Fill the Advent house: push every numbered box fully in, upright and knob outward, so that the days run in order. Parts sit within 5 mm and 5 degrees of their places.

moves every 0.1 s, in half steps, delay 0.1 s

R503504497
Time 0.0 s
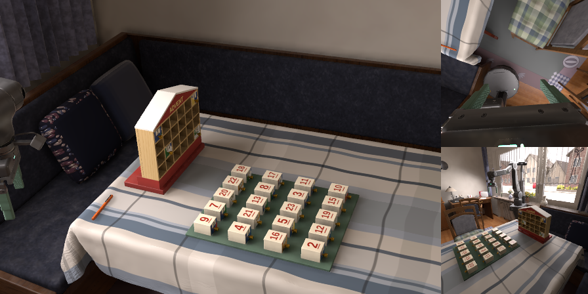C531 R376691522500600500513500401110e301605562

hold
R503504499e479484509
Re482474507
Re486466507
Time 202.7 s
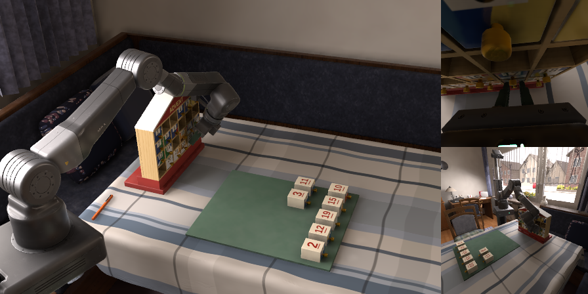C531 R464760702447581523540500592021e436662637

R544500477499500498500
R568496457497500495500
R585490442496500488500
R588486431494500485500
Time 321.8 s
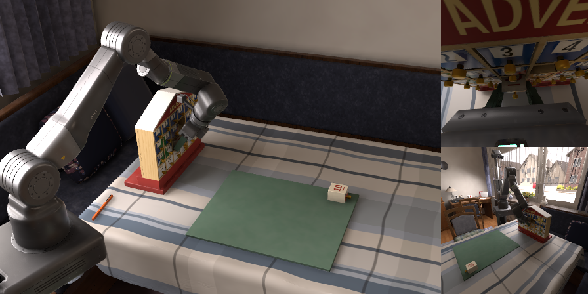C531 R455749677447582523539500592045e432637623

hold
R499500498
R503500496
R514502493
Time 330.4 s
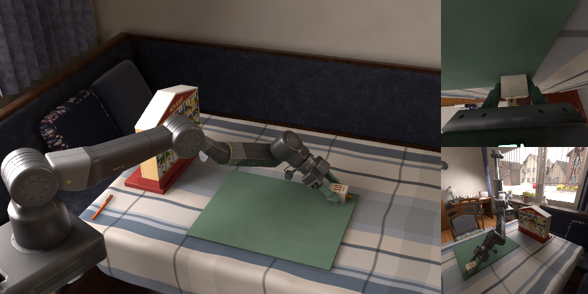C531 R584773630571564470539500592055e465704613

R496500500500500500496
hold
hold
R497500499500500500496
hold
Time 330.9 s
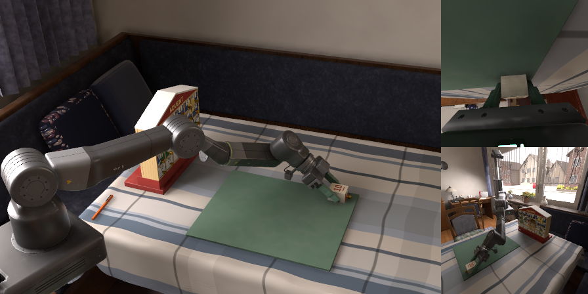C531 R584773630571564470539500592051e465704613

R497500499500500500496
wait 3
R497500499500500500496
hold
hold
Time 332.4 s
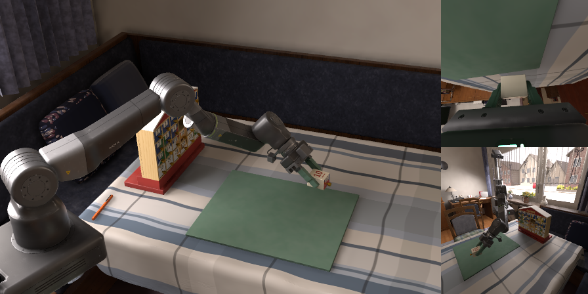C531 R564756626565564459554499584045e460672615

R384492478498526501500
R382504479500528500500
R385516479501526502500
R392526480501524502500
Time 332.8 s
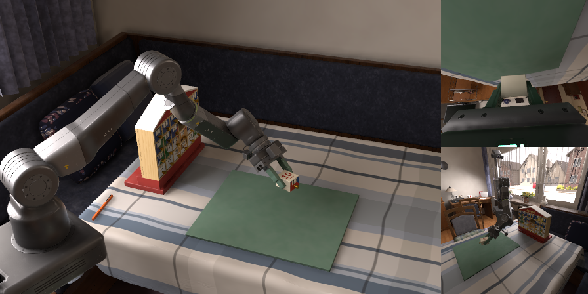C531 R543754622557564449567499574045e451657618

R410538484498520501500
R431548489498518501500
R457548491501514502500
R477540494501508502500
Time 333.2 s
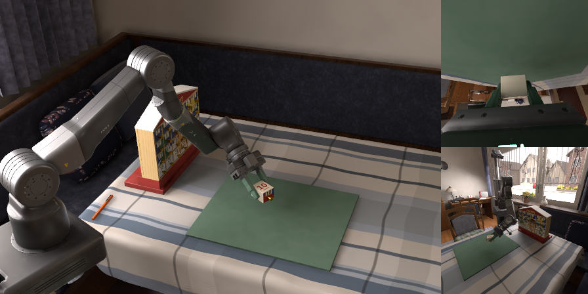C531 R522763619548564440578500562045e446655623

R490528498500504500500
R496518500
R497510499
hold
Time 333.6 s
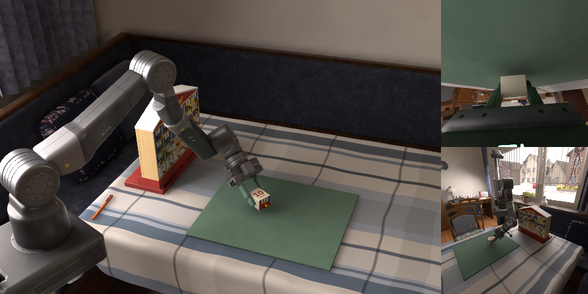C531 R520768618546564439580500560045e447659624

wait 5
R502500499
hold
R499502498
hold
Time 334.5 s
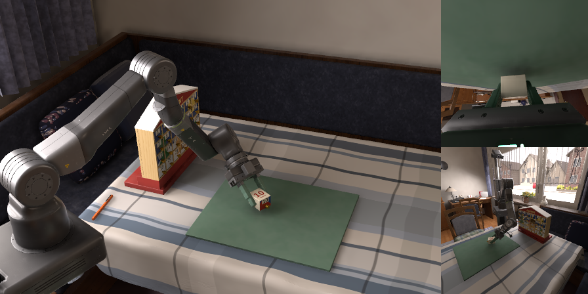C531 R521768618546564439580500560045e447659624

hold
R497510499500502500500
R497520499
R497522499
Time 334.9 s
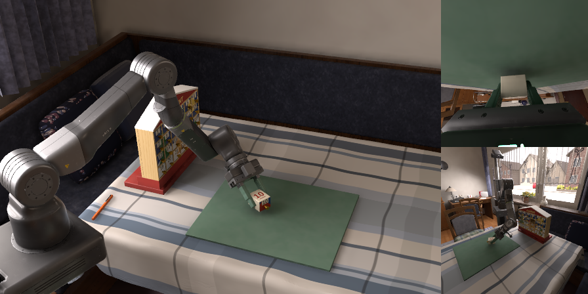C531 R520769618546564438580500560045e448660625

R498518501500500500510
R500510500
hold
hold
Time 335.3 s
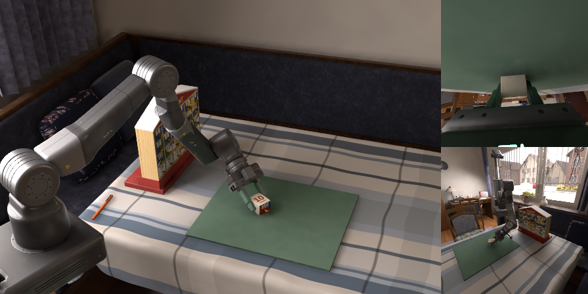C531 R520773619545564438581500559045e448663625

hold
hold
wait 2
R499502498506500503500
R499502498514500509500
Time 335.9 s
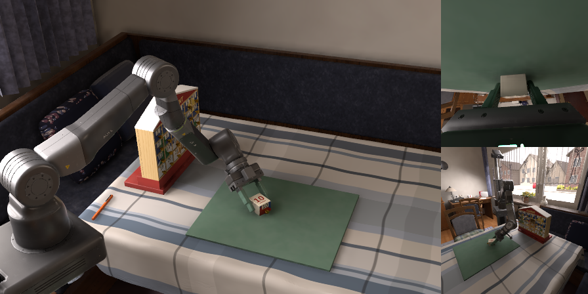C531 R521773618545565438581500559055e448663625

R499502498522500516500
R498504496526500520500
R501502497529500521500
R501502497530500523500
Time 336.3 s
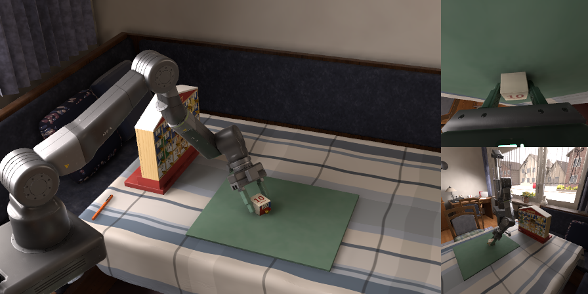C531 R521773618538577448581500559055e449658621

R501502497530500523500
R499502498532500522500
R499502498532500522500
R497502499530500523500
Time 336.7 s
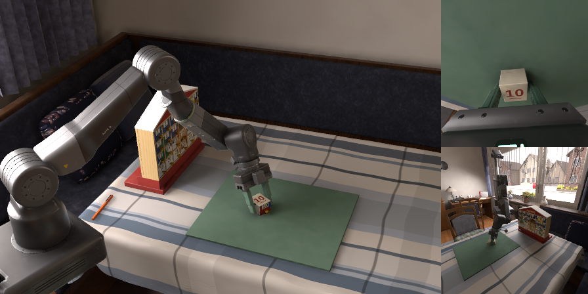C531 R521774618522593471581500559055e451652614

R497502499530500523500
R497500499530500523500
R497500499530500523500
R498500501530500523500
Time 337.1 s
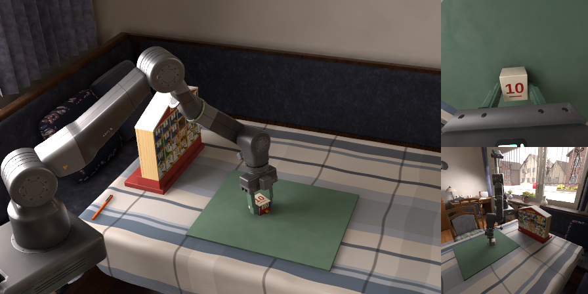C531 R521774618506600493581500559055e455650606

R500500500530500523500
R500500500530500523500
R497500499530500523500
R497500499530500523500
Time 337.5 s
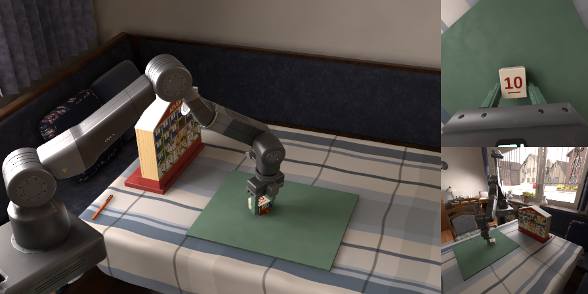C531 R521774618489598515581500559055e461652598

R497500499530500523500
R497500499530500523500
R499498498528500519500
R499498498525500516500
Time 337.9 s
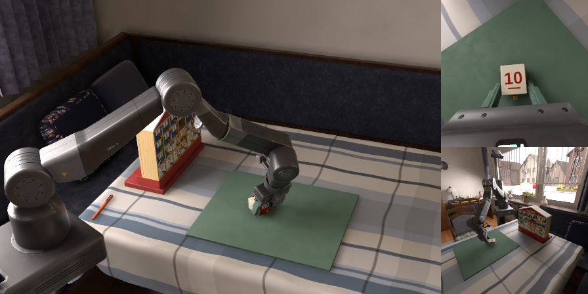C531 R521774618473589537580500559055e467659590

R497498499518500513500
R497500499511500508500
R498500501505500504500
hold
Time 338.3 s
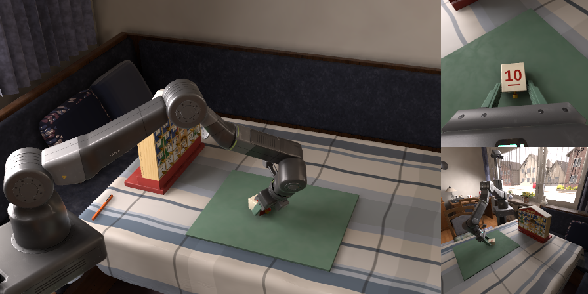C531 R521773617466582547580500559055e471664585

R497502499500500500500
R497500499500500500496
hold
hold
hold
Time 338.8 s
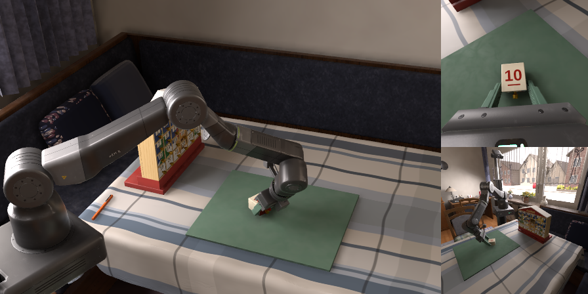C531 R521773617465581547580500559055e471665585

R497500499499500498496
hold
R497500499500500500496
hold
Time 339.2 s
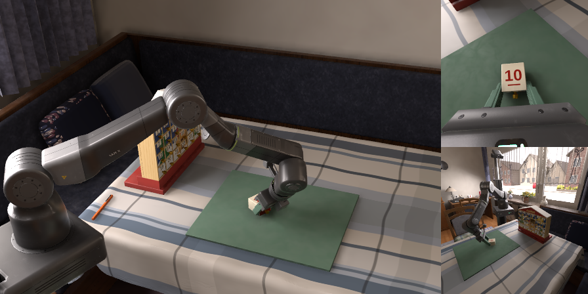C531 R521773617466582546580500559047e471664585

hold
hold
R498502501500500500496
R498498501
R496480502500498500500
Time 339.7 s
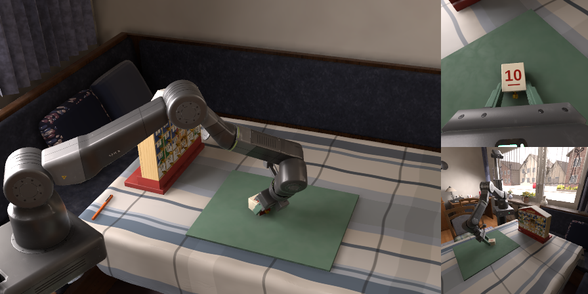C531 R521773617465581547580500560045e471665585

R494458506
R484440522500494500500
R472432542500488500500
R461436564500484500500
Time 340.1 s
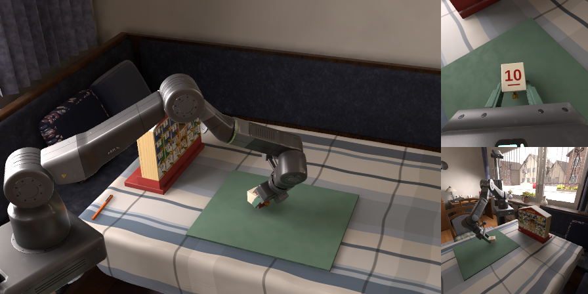C531 R520765619464581546579500561045e468659586

R453444574500482500500
R449452584500482500500
R447456584500482500500
R446462585500482500500
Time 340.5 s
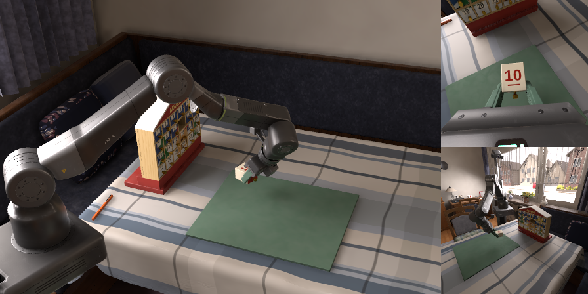C531 R511753635459582541571500571045e461650595

R444466586502480499500
R442470587502480499500
R442472587500480500500
R440474588501480502500
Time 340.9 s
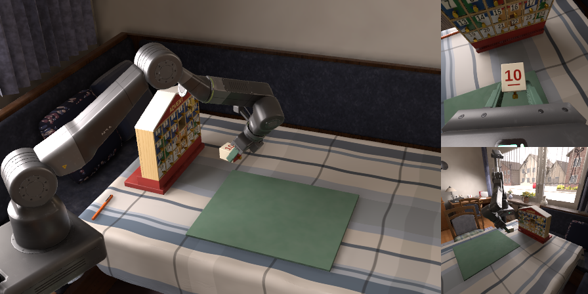C531 R499745654454582534559500580045e453646606

R439478586501482502500
R436480579500484500500
R435482573500484500500
R436488559502488499500
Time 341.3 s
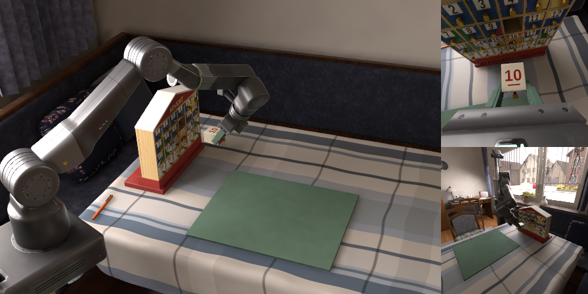C531 R486740673449582527547500588045e445645617

R442494544500490500500
R453496527500494500500
R465498516501496502500
R479500507
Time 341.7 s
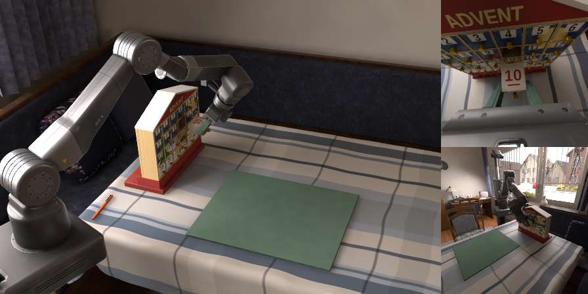C531 R474738683447582523540500592045e438644623

R487502505
hold
R497500499
hold
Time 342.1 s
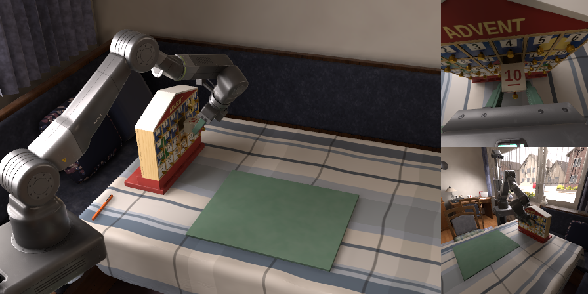C531 R471738685446581523540500592045e437643624

hold
hold
R488502502501500497500
R476500506
R472498508
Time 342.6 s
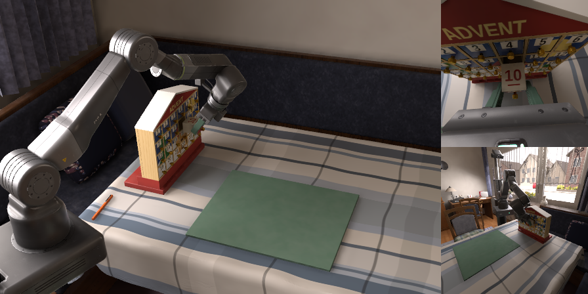C531 R469738685447582523540500592045e436642624

R477500508
R487502505
hold
hold
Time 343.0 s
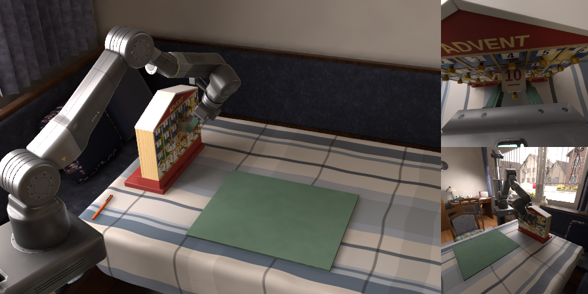C531 R466738687447582523540499592045e433640625

R487500505
R473500510
R470500511
R473500510500498500510
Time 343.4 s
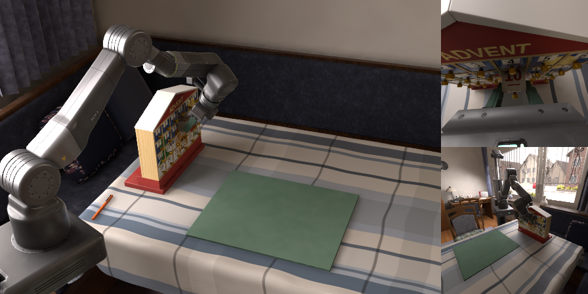C531 R463738688447582523540500592045e432639625

R485500506500498500508
hold
R497500499
R501502497
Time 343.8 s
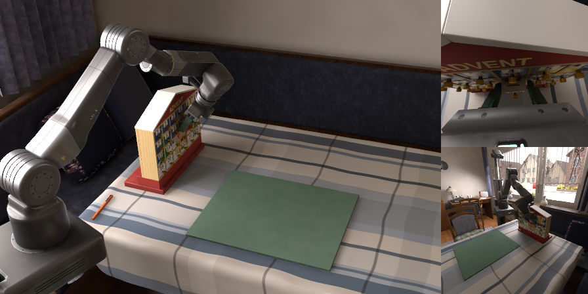C531 R460738689447582523539500592055e430639626

R514502493
R527502486500502500500
R528500485
R521500489
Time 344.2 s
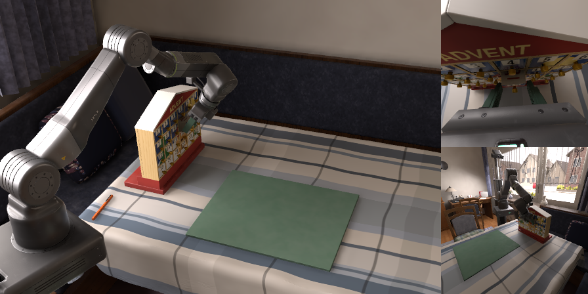C531 R464738687447582523540500592053e432639625

R511502492
hold
R499500498
R497500499500500500496
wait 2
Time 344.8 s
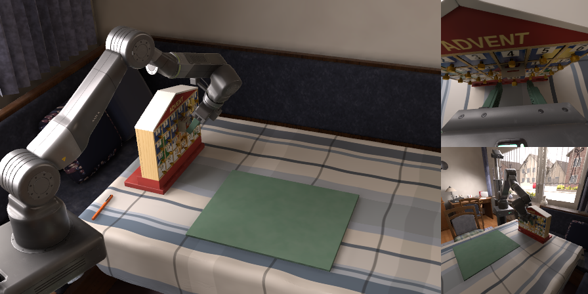C531 R466738686447582523540500592053e434640625

hold
R499500498500500500496
hold
R500502500500500500496
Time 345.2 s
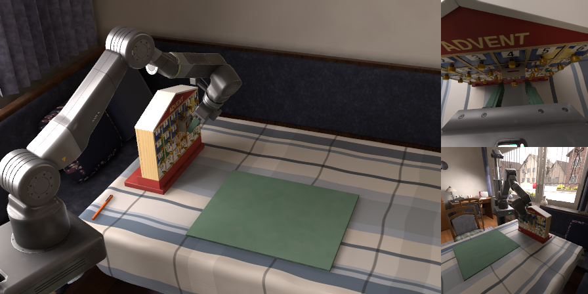C531 R466738686447582523540500592045e434640625

hold
R499500498500500500496
hold
R499500498502500499496
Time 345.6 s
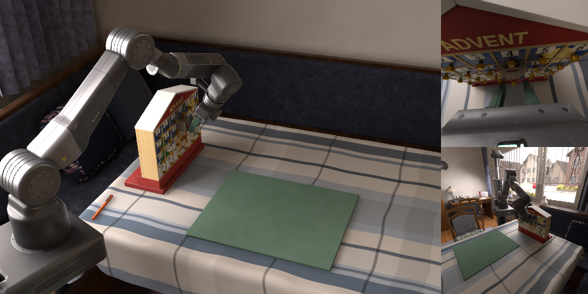C531 R466738686447582523540500592037e434641625

hold
R497502499500500500496
hold
R499500498500500500496
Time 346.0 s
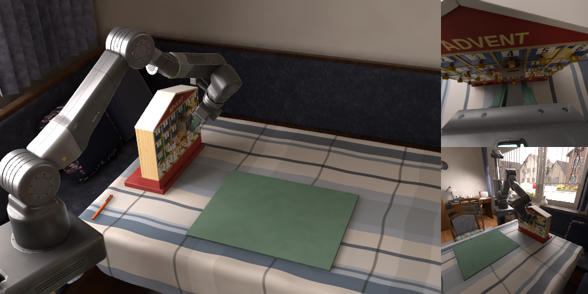C531 R466738686447582523540499592029e434640625

R499500498
R499500498500500500496
hold
R497500499
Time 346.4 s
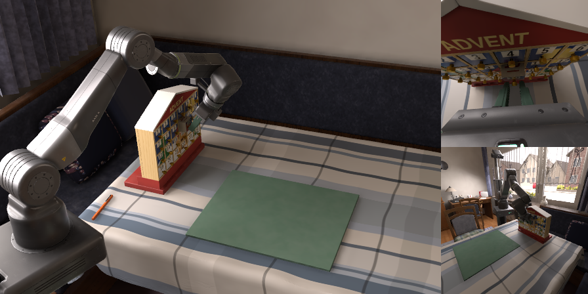C531 R466738686447582523540500592021e434641625

R487502505
R475502509
R469500510
R470500511
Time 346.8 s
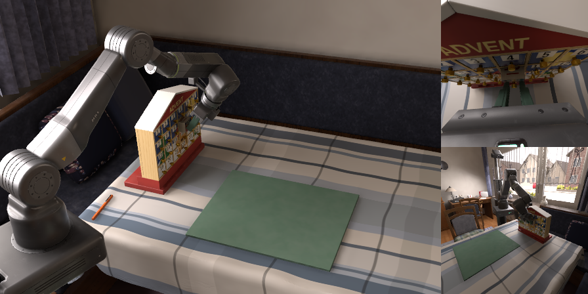C531 R464738687447582523540500592021e433640625

R474502511
R480502506
R488500502
hold
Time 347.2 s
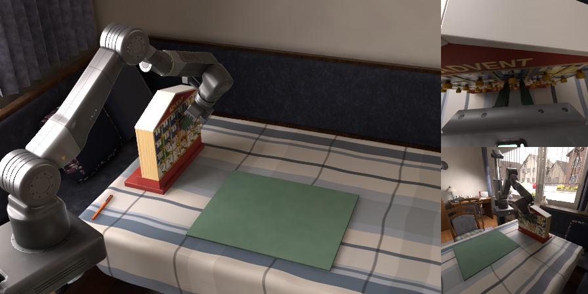C531 R459738689447582523540500592021e430638626

hold
hold
R514500493500500500540
R531498486500500500540
R538486482500500500540
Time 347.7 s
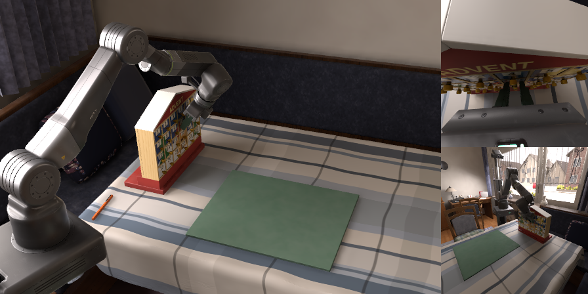C531 R459738689447582523540500592021e430638626

R534470482500500500540
R527442486500500500540
R519418490500500500540
R509402495500500500540
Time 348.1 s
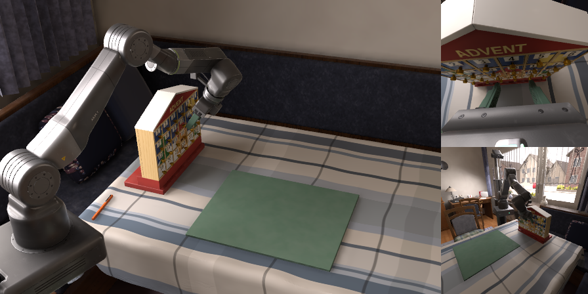C531 R467731686447582523540500592069e433638623

R501400497501500502520
R499406498
R501420497500500500500
R504440495
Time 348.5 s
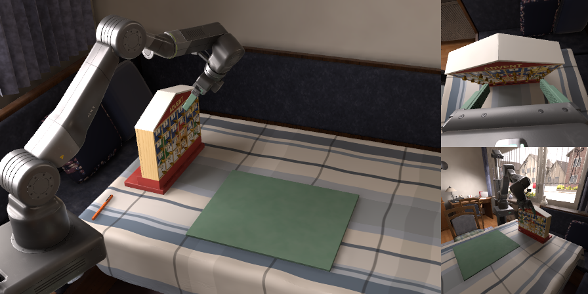C531 R469709685447581523540500592110e430630618

R511460494
R516484492
R519502490
R515516490
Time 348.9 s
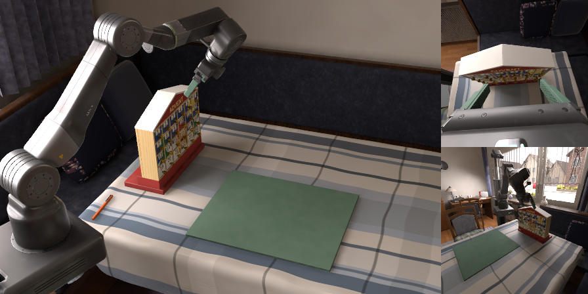C531 R471700684447582523540500592110e430628616

R508526494
R503524496
R499516498
hold
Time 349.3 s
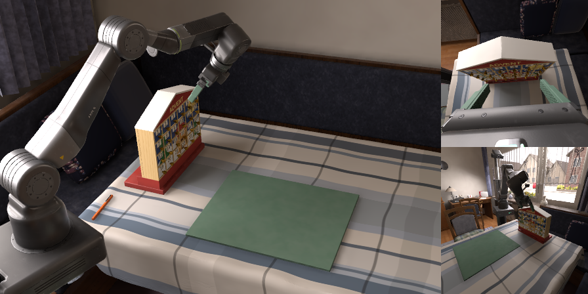C531 R474704683447581523540500592110e432631617

hold
hold
hold
hold
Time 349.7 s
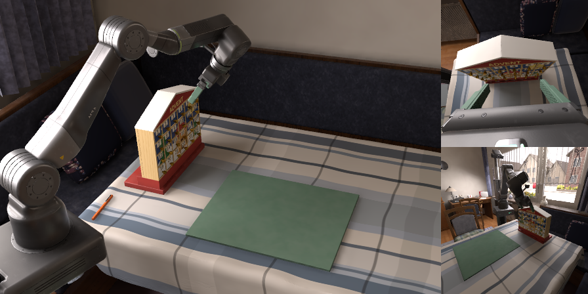C531 R474705683447582523540500592110e432631617

hold
hold
hold
hold
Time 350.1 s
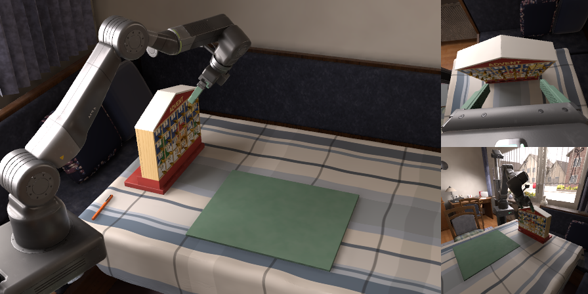C531 R474705683447582523540500592110e432631617

hold
hold
hold
hold
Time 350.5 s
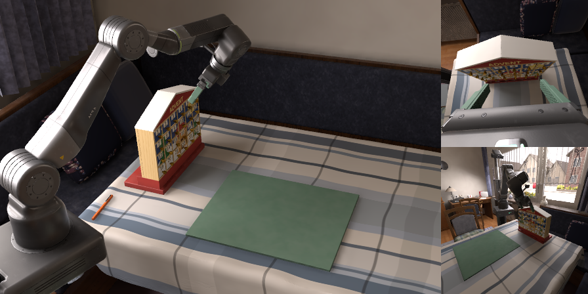C531 R474705683447582523540500592110e432631617

done
